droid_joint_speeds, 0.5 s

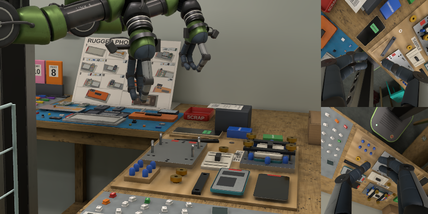R joints -48 -14 120 -42 -108 -93, 316 -65 198, 0 0 -100, -61 79 0, 17, tips 0 -18 145, 12 17 146, -12 17 146. L joints 36 -12 121 41 -100 107, 366 341 210, 0 0 -100, 68 -73 0, 28, tips 0 23 129, 12 -22 130, -12 -22 130. Torso joints 816. Base. Camera 669 -1224 411, -25 95 -20, 97 26 3

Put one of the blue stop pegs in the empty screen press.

[0.00, 0.00, 0.00, 0.00, 0.00, 0.00, 0.86, 0.000, 0.000, 0.000, 0.000, 0.000, 0.000, 0.000, 0.000, 0.000, 0.00, 0.00, 0.00, 0.00, 0.00, 0.00, 0.77, 0.000, 0.000, 0.000, 0.000, 0.000, 0.000, 0.000, 0.000, 0.000, -0.091, 0.000, 0.000, 0.000]
